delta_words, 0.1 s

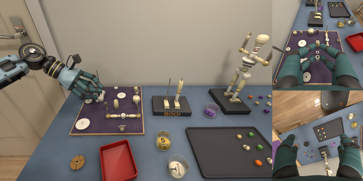R 375 104 127, 0 100 0, -94 0 34, 112, tips 19 -66 131, 19 66 131, -19 66 131, -19 -66 131. L -148 303 393, 79 62 0, 0 0 -100, 8, tips 19 12 131, 19 -12 131, -19 -13 132, -19 13 132. Base. Head 20 37. Camera 402, 0 61 80, 100 0 0

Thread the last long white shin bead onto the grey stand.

R right 0 tipaway 0i500500500m500500500r500500500 L right 47 up 44 away 2 tipaway 0 close 1t500500500i500500500m500504498r500495498 B500500500
